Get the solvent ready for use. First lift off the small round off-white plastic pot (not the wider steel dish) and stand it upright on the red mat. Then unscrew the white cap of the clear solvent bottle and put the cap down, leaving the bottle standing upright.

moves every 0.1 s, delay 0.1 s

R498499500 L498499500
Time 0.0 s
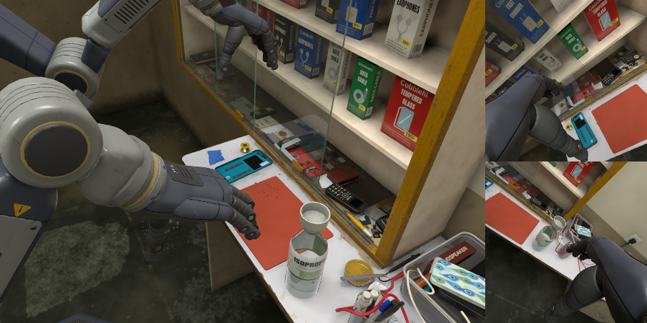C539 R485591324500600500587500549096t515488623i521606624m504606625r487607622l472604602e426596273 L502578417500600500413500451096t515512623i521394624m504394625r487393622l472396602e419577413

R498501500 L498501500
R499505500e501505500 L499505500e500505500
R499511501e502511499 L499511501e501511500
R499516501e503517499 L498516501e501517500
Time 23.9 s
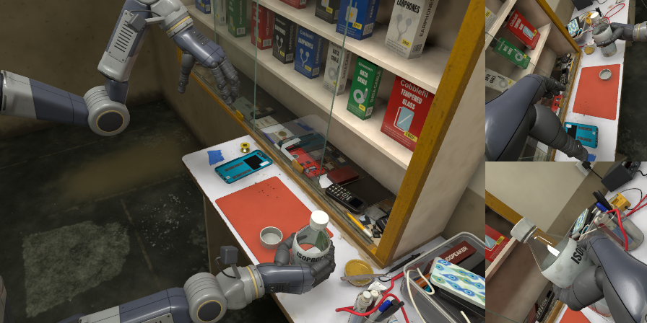C539 R535645365553500585585500447033t517525622i521576624m504571624r487573622l473584609e413655309 L479599430500600500407500537096t515512623i521394624m504394625r487393622l472396602e419614435

hold
hold
R496496501500499500500 L501499498500501500500t500492501i500508501m500508500r500509500l500506503
R493493502500498500500e500500492 L502499497t500489501i500512501m500512500r500512500l500509505
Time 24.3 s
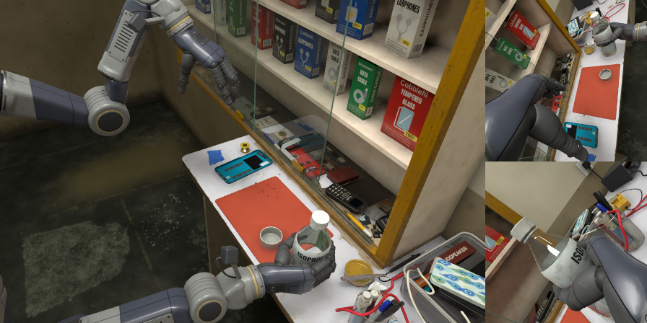C539 R535644365553500585585500447033t517525622i521576624m504571624r487573622l473584609e413655309 L479599430500600500407500537096t515512623i521394624m504394625r487393622l472396602e419614435

R491492503500498500500e500500491 L502499496500502499500t500488501i500514501m500512500r500512500e499499503
R490492503500497500500e500500491 L502500496t500488500i500511500m500512500r500512500l501506503e498499504
R490492505500497500500t501536486i499477496m500491497r501496499e500500492 L502500497500501500500t500488500i500511500m500512500r500512500l501509503e500498502
R491492506500497500500e501499492 L502499497500501500500t500488500i500510500m500512500r500511500l501510502e501498501
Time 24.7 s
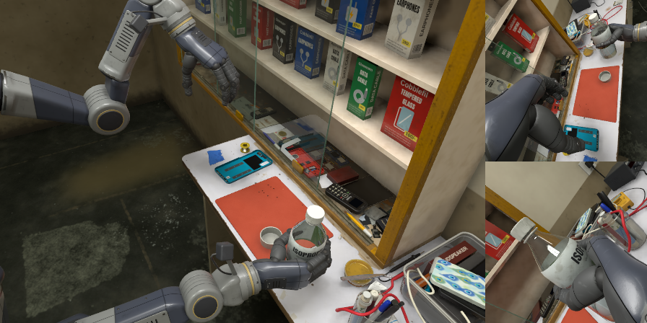C539 R532642366551500586586500449033t517525622i521576624m504571624r487573622l473584609e412655306 L480600429500600500408500539075t515498624i521410626m504408625r488408622l472405607e419613435

R492494505500497500500e502499492 L502499497t500491500i500504500m500502500r500505500l500508501
R492494505500497499500e502500492 L501500498500501500500t500501500m500501500r500501500
R491494505500497500500 L501500497500502500500t500494500i500504500m500503500r500502500l500502500
R491494505500497500500 L501499497t501476496i500514498m500509499l500502500
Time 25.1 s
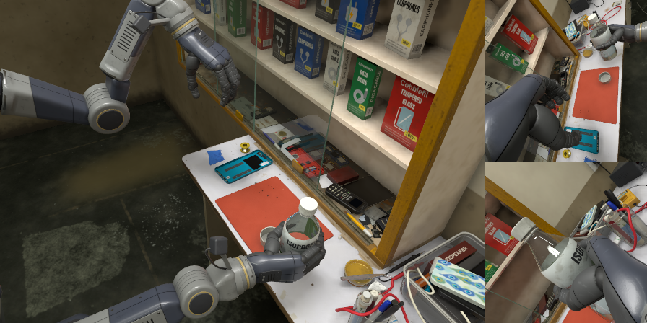C539 R529639369547500588588499453033t517525622i520576624m504571624r488573622l473583609e412654303 L482600428500600500409500540055t515487624i521418626m504416625r488417622l473415609e419613435

R487493509500495499500 L503500496500501500500t500495500i500502500m500501500e499498503
R479492520499490499500 L506501493500503500500t500506500i500497500m500499500e499497504
R473493529499485499500 L508502492500504500500e500496503
R470497536500483499500t500536486m501491496r500495499l500497500e524493471 L509504490500504500500i500497500e500497502
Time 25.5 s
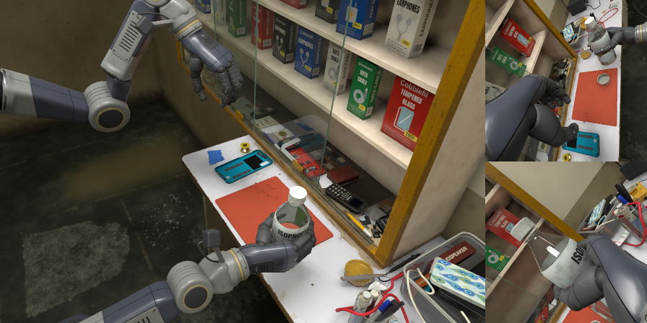C539 R523636374539500592592499461033t517525622i520576624m504571624r488573622l473583609e414654298 L484600426500600500410500543043t515479624i521423625m504420625r488419622l473417609e419611436

R471499538500482499500e529492477 L509506490499504500500
R472499539500482499500e532492484 L508506491499504499500
R473499539500482498500l500495501e534491490 L507507492500504499500
R473499538500482498500 L506508493500504500500
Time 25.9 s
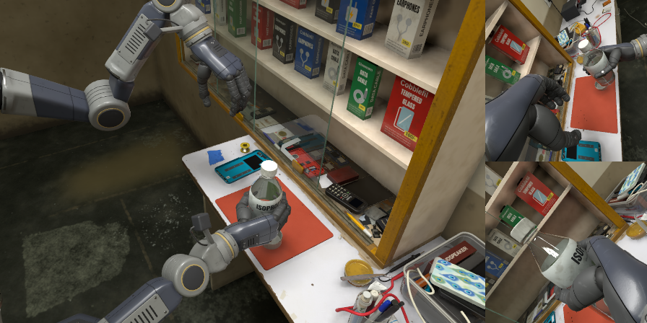C539 R510636391514500599599498486033t516525622i520576624m504571624r487573622l473583609e425651288 L488602422500600499413500549052t515486624i521420625m504419625r488419622l473417609e420611436

R473500538500483499500 L505509494500503500500
R475501536500484499500 L504509494500502500500
R479504534499486499500e520497515 L503509495500502500500
R484509530499489499500e509502522 L503509496
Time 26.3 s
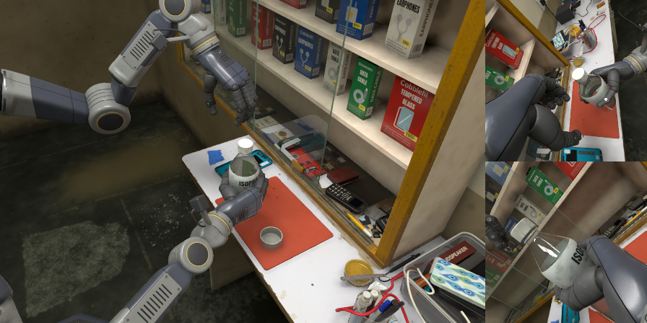C539 R497636409487499599599495513033t516525622i520576624m504571624r487573622l472583609e438647288 L491607419499600500415500553052t515486624i521420625m504419625r488419622l473417609e420612434

R487514528500492500500e503504524 L502509497500501499500
R490515523500494500500e499504523 L501508497500502499500
R494515516t501536487i500478496r501496499l500496500e497504519 L501508497
R496516509499498500500 L501507498500501500500
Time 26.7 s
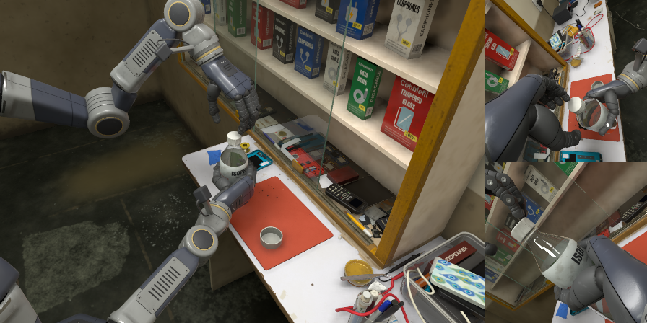C539 R491642421474500596596494526033t516525622i520575624m505571624r487573622l472583609e440649298 L492611418500600500417500555052t515486624i521420625m504419625r488419622l473417609e419614433

R498514503 L501507498
R499509500r500495499l500495500 L501506498
R499506500 L500505498500501500500
L500504498
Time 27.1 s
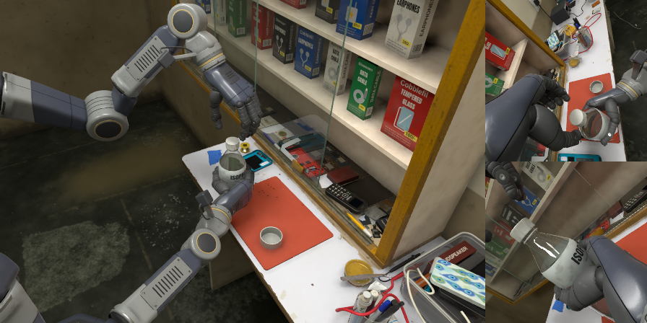C539 R491648423472500596596495528033t516525622i521575624m505571624r488573622l473582609e438650302 L493614417500600500417500556052t515486624i521420625m504419625r488419622l473417609e419616432

Rr501496499l499494501 L500503499
hold
L499500500
hold
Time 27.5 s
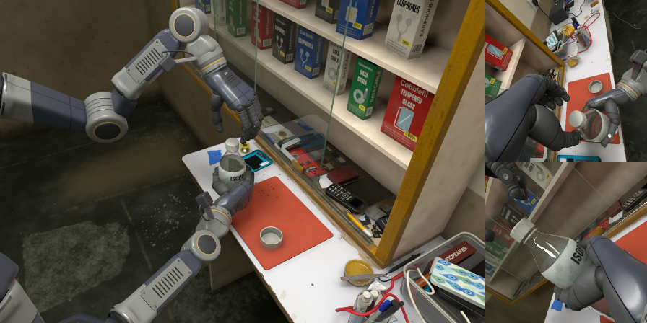C539 R491649423472500596596495528033t516525622i521575624m505571624r488573622l472581609e437650302 L494616416500600500418500557052t515486624i521420625m504419625r488419622l473417609e419617432

hold
hold
hold
L498498499
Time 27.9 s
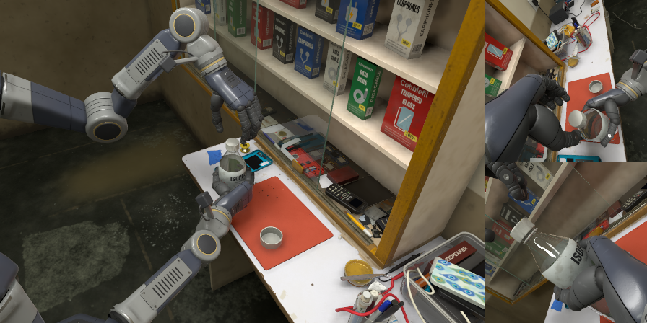C539 R491649423472501596596495528033t516525622i521575624m505570624r488573621l472581609e438650302 L494616417500600500418500557052t515486624i521420625m504419625r488419622l473417609e418617432

hold
hold
hold
L499507500t500495500i500505500m500505500r500505500l500505500
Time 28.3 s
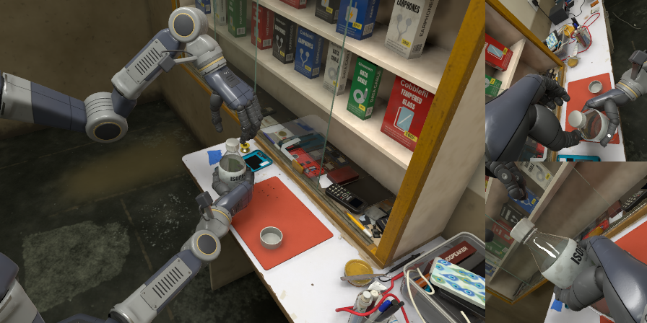C539 R491649423472501596596495528033t516525622i521575624m505570624r488573621l472581609e438650302 L493615416500600500418500557052t515486624i521420625m504419625r488419622l473417609e419617432

L499514500499500501500
L499516500t500495500i500505500m500505500r500505500l500505500
L499514501t500496500m500501500r500503500l500503500
Rt501536487m500490496r500495498l499495500 L499511501t501480496i500510498m500505499
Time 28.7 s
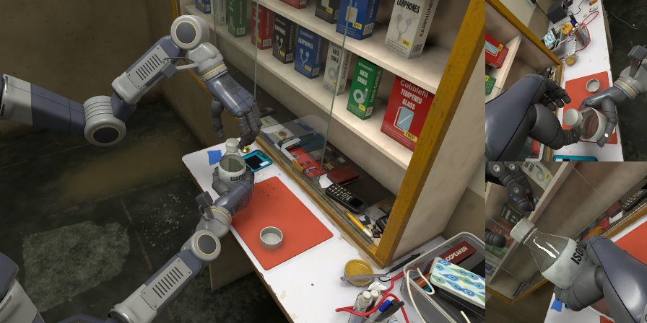C539 R491649423472500596596495528033t516525622i521575624m505570624r488573621l472581609e438650302 L493620416499600499418500557043t515482624i521425625m504424625r488424622l473422609e417619432

L499508500499500500500t500496500i500503500m500501500
L499504499t501483496i500510498m500507499
Rr501494498l500494500 Lt499509502i500496501m500500501
Lt499510502
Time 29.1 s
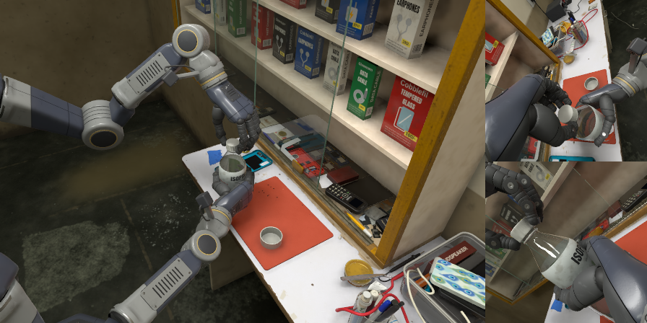C539 R491648423472500596596495528033t516525622i521575624m504570623r488573621l472580608e438650302 L493624417499600498418500557028t516473623i521431625m504428625r488426622l472424609e416621431

R498500500500500499500 Lt499512502i500494501
L499500500t500504500i500498500
Lt500499500m500499500
R500499499 Lt501489499i500508500m500507500
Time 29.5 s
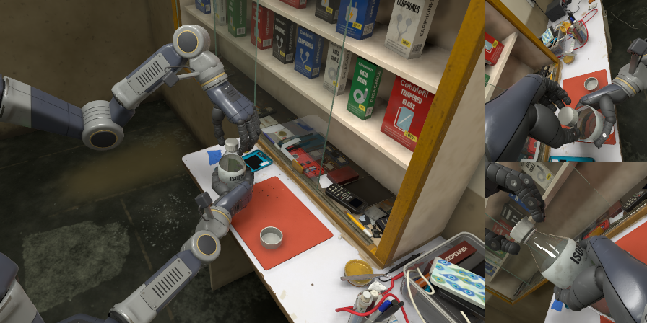C539 R490649424472500596596494528033t516525622i521575624m504570623r488572621l473580608e437650303 L494624417499600498418500557040t514482625i521426625m504427626r488426622l472424609e416622431

Lt502471497i501511501m500515498
Lt503470495i501511500m500519492
Lt503467492i500513499m501519491
Lt503460484i499515497m501519490
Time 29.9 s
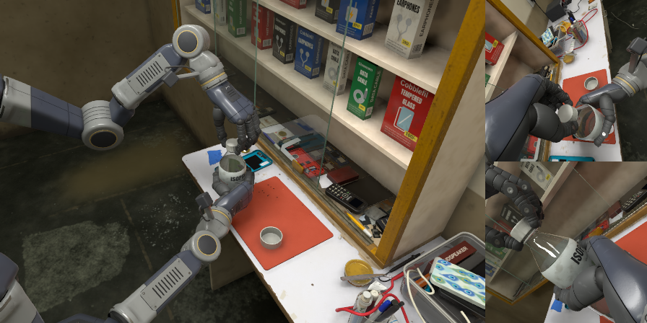C539 R491649423472500596596494528033t516525622i521575624m504570623r488572621l473580608e437650302 L493624417499600498418500557023t516471626i522433627m504434626r488426622l472424609e415622431

Lt502457482i499517496m501519490
Lt500456480
Lt499457481
hold
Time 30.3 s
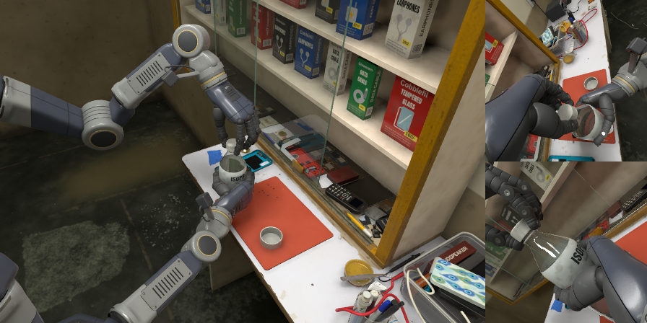C539 R491648423472500596596494528033t516525622i521575624m504570623r488572621l472580608e437650302 L493624417498600498418500557020t516469626i524433628m502434625r488426622l472424609e416621431

hold
L499500500500492500500
L499500501500484500500
L499500502501482500500
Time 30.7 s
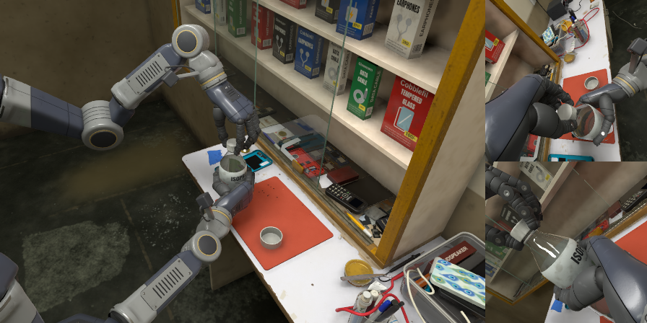C539 R491648423472500596596494528033t516525622i521575624m504570623r488572621l472580608e437650302 L493624417498600498415500553020t514469626i524433628m502433625r487426622l472424609e415622431

L499500502501482500500
Ri500479496m501490495l499494501 L498500502501481500500
L498500503501481500500
L498500504500481500500
